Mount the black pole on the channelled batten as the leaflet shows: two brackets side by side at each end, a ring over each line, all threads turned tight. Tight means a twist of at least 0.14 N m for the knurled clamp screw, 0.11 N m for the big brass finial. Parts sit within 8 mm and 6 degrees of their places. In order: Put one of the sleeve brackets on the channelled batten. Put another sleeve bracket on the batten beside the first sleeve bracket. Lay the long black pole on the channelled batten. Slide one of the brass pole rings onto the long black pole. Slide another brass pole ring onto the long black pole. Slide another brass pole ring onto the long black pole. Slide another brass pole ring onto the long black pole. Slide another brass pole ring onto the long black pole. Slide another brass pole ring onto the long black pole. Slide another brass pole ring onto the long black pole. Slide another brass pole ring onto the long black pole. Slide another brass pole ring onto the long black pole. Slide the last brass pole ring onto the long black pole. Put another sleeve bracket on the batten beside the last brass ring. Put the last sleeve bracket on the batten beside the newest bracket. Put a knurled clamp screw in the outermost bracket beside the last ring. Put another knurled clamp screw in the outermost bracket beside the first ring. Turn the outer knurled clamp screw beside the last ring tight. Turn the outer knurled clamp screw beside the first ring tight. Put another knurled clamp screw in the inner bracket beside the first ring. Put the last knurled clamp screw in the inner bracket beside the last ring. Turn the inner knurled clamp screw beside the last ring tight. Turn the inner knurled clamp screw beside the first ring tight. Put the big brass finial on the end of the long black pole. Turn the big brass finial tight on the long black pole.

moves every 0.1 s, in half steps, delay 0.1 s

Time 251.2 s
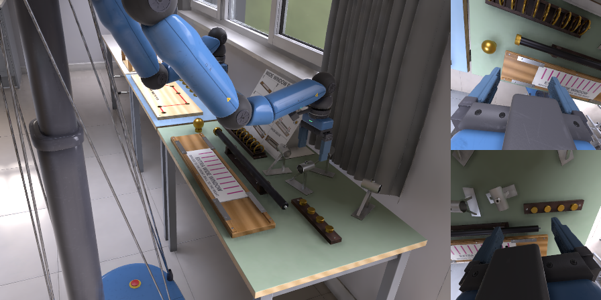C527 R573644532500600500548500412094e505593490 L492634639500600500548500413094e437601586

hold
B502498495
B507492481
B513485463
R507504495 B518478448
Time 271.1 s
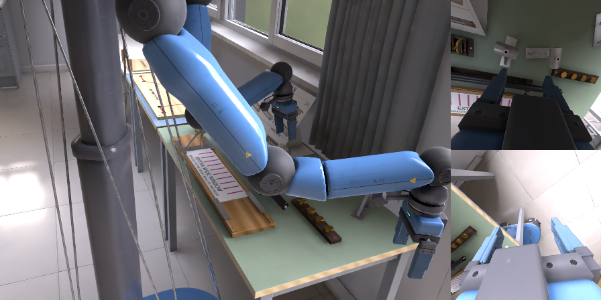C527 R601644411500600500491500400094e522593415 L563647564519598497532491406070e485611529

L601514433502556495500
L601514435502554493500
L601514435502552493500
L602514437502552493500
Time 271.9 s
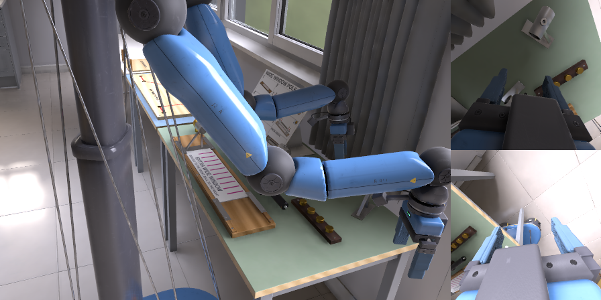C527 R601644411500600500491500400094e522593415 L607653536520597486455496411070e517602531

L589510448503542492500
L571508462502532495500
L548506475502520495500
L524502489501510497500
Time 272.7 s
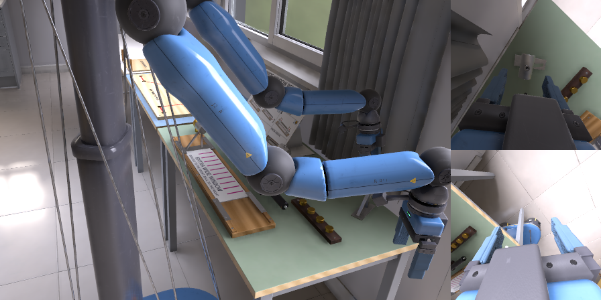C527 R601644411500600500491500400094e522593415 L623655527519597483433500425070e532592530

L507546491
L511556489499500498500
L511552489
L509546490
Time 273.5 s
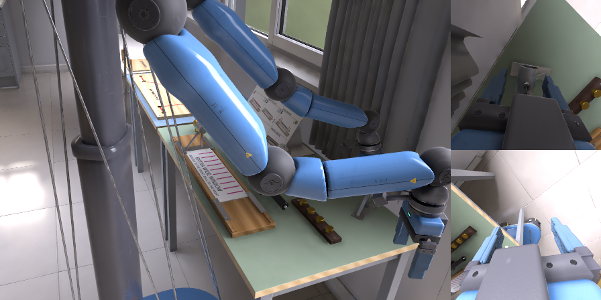C527 R602644411500600500491500400094e522593415 L626671523520596482433500425070e540586529

L500498500500500500460
L500500500500500500460
L500500500500500500460
hold
L500498500500500500470
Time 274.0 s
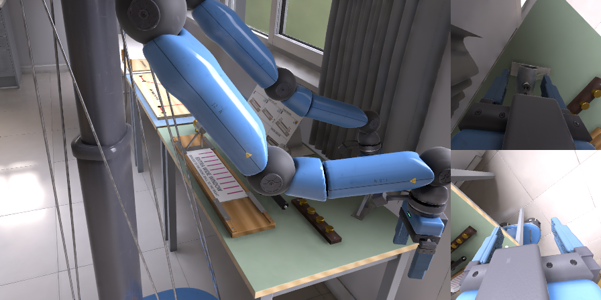C527 R602644411500600500491500400094e522593415 L626671523520596482433500425049e540585529

hold
hold
hold
L500498500500500500491
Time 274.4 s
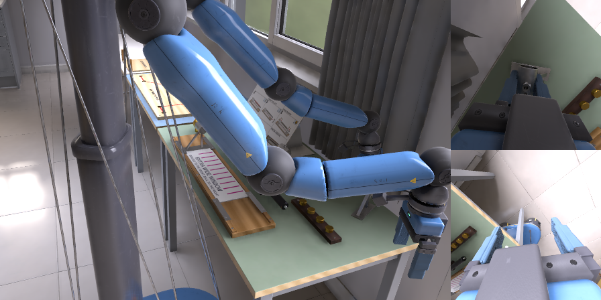C527 R602644411500600500491500400094e522593415 L626671523520596482433500425033e540585529

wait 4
L498496501
hold
hold
hold
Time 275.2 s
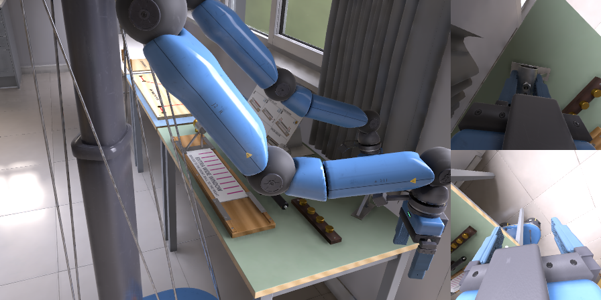C527 R602644411500600500491500400094e522593415 L626671523520596482433500425033e540586529

L497472503501500497500
L492446507503500497500
L480432521505500492500
L471428530508500488500
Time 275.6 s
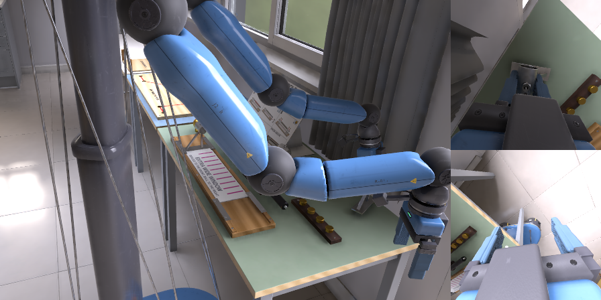C527 R602644411500600500491500400094e522593415 L624662526523596485434504425033e532593529

L460426541509500486500
L453424555511500483500
L445426568511500483500
L441430574511500485500
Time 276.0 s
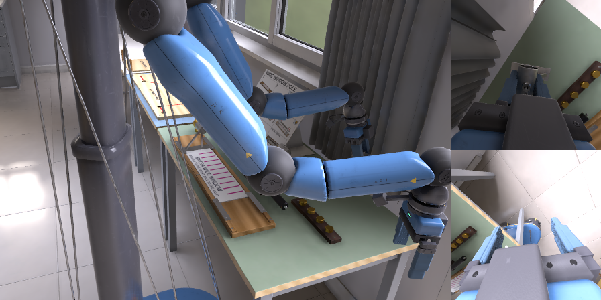C527 R602644411500600500491500400094e522593415 L614646537534594492435518426033e516602530

L438438579509502486500
L435446583510502487500
L434452585509502490500
L433456588507502491500
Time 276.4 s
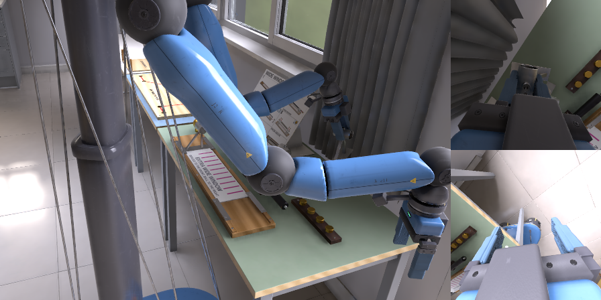C527 R602644411500600500491500400094e522593415 L600634555543590499436529429033e503607533

L434462590507502491500
L432466591507502491500
L430470591506502493500
L428476590505502496500
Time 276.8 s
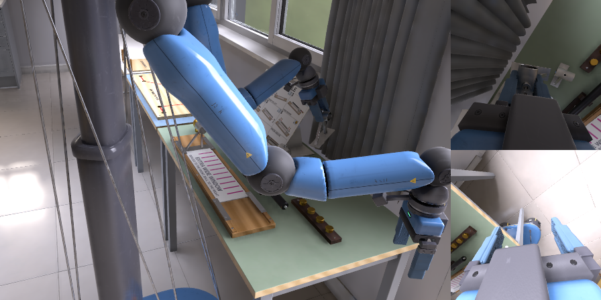C527 R602644411500600500491500400094e522593415 L585626574548587502437536431033e495609536

L426480591505502496500
L425484589505502496500
L425488589504504499500
L423492590504504499500
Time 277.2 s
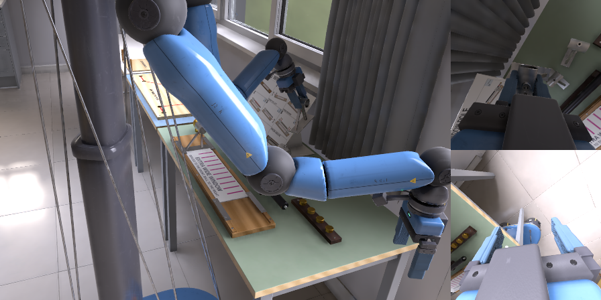C527 R602644411500600500491500400094e522593415 L569623594551586503436540434033e491609540

L420496587503504501500
L419500585503504501500
L419502585503504501500
L416506582501504504500
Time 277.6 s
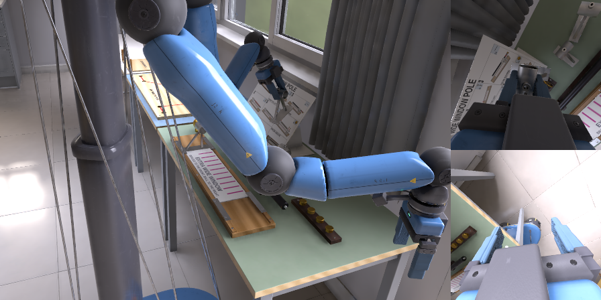C527 R602644411500600500491500400094e522593415 L551623613551586503434541437033e488608547

L414510578500506504500
L414516576500506504500
L410520573500506506500
L409524569499506509500
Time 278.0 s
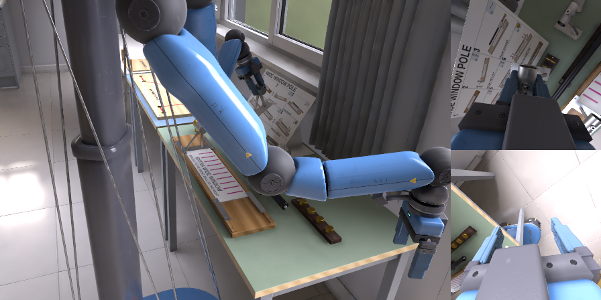C527 R602644411500600500491500400094e522593415 L531627629547588500430538440033e485605558

L407528564499508509500
L405532558498510511500
L402538553496510512500
L402544546496510512500
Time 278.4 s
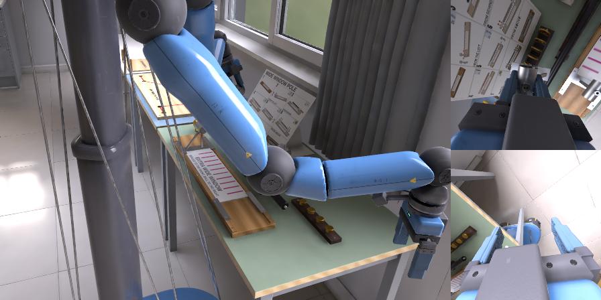C527 R601644411500600500491500400094e522593415 L511634642540591494423531444033e480600569

L401550538495510515500
L399556528494512517500
L400560517494514517500
L400566507492514518500
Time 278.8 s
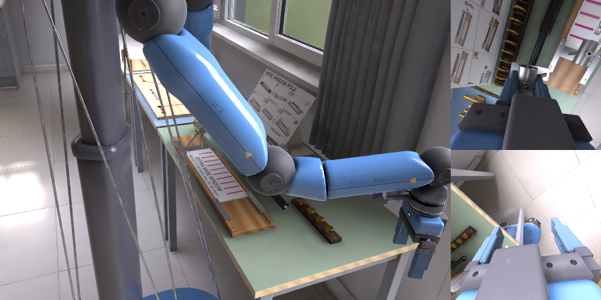C527 R601644411500600500491500400094e522593415 L489647649529595486415519451033e475595577

L404568496492514518500
L411566487490514519500
L427556483491514516500
L447542486494510513500
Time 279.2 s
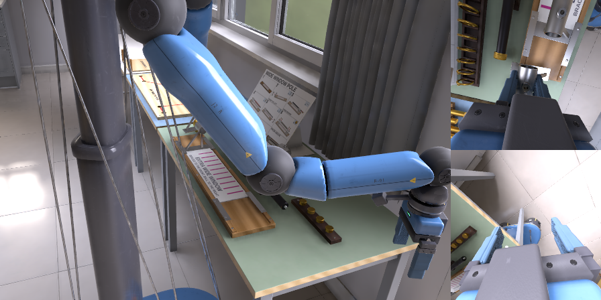C527 R601644411500600500491500400094e522593415 L469661647515596477409505460033e470591582

L470524490497506508500
L487508494
L497500499501500502500
hold
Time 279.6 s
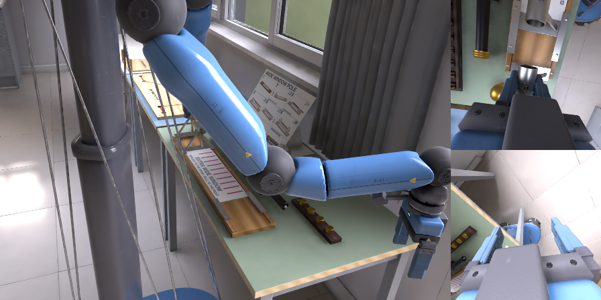C527 R601644411500600500491500400094e522593415 L465665646511596475408501462033e469590583

hold
hold
L502506495
L506514489499502503500
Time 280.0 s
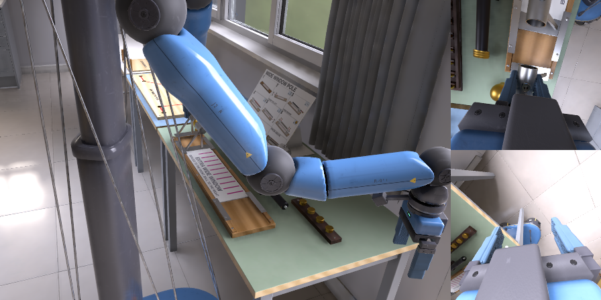C527 R601644411500600500491500400094e522593415 L466665645511596475408501462033e469590582

L509512484
L508502482
L508500477
L508500477
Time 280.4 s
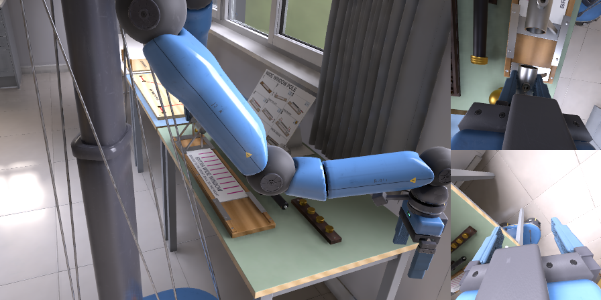C527 R602644411500600500491500400094e522593415 L467667641510596475407500462033e470594578

L510498475
L511498472
L512498470497500499500
L513498467
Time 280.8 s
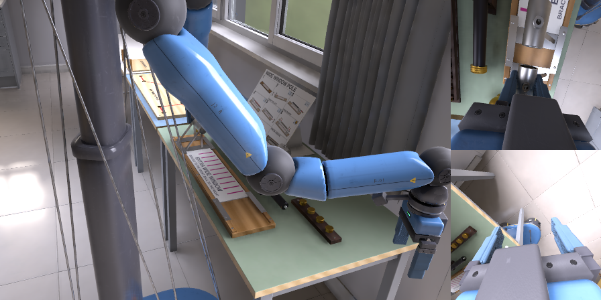C527 R601644411500600500491500400094e522593415 L470667636510596474407500462033e472598572

L510498475497500499500
L507498480
L505498485
L505498485
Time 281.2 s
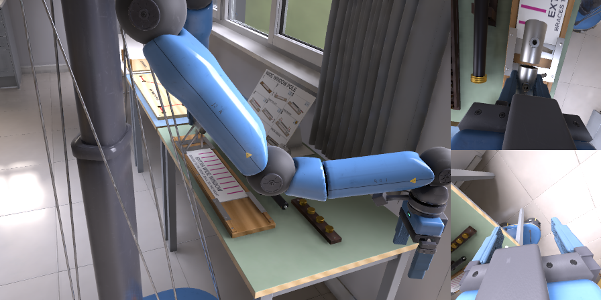C527 R601644411500600500491500400094e522593415 L472667631510596474407500463033e473601567

hold
L500498496498500501500
hold
hold
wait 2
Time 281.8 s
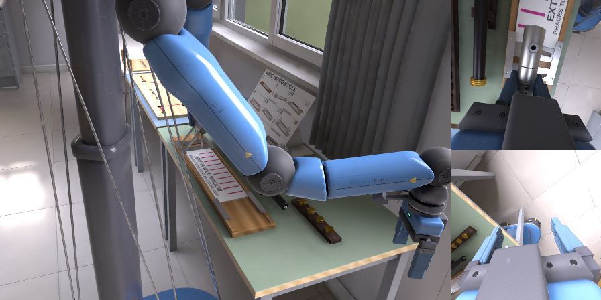C527 R601644411500600500491500400094e522593415 L472667630510596473407500462033e473601566

L499500498
hold
hold
L499502498500500500527
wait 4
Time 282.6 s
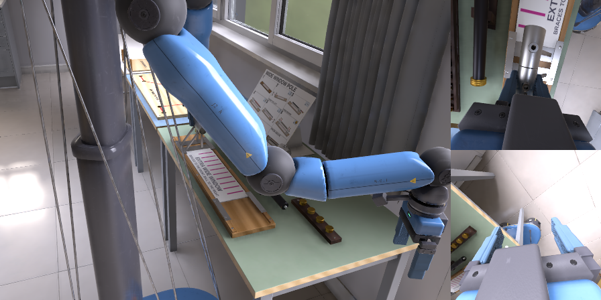C527 R601644411500600500491500400094e522593415 L472667629510596473407500462045e473601566

hold
hold
hold
L500486504
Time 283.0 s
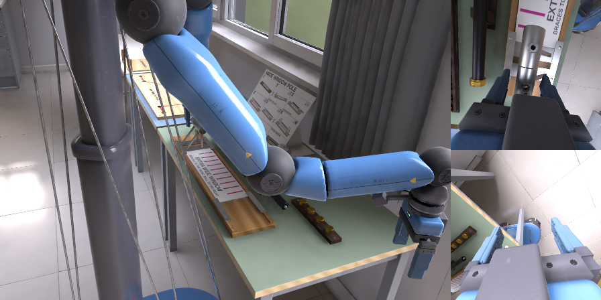C527 R601644411500600500491500400094e522593415 L472667629510596473407500462060e473601566

L496462512
L498444518
L505438518504504499500
L525444514511510496500
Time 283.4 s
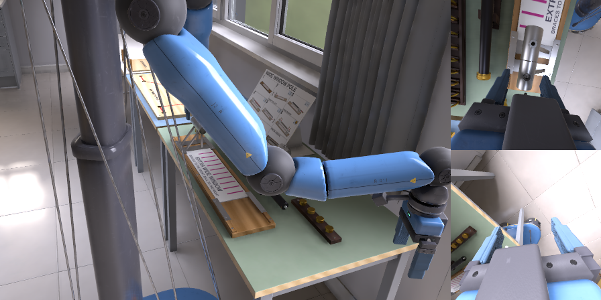C527 R601644411500600500491500400094e522593415 L472657633510596474407500464060e473600568

L554458507521516494500
L581470492528520494500
L595476470528520496500
L599480451525518497500
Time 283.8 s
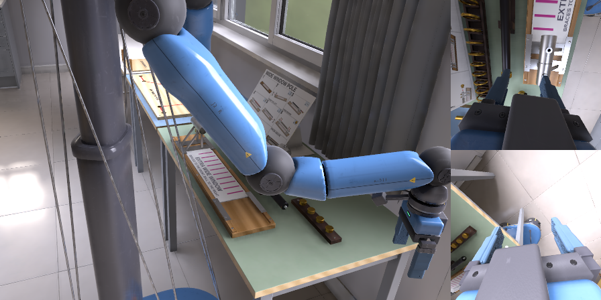C527 R601644411500600500491500400094e522593415 L488649631512599491403509477060e478605557

L594486438521516498500
L588492428516512498500
L582498419513510499500
L576500415509508501500
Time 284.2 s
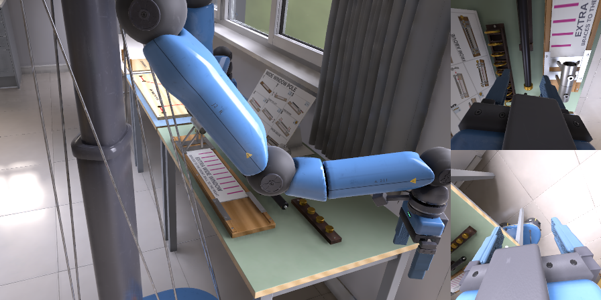C527 R602644411500600500491500400094e522593415 L508647616511599504401512489060e481610539

L575502411506506500500
L572504408504504500500
L568504405503504501500
L566506404503504501500
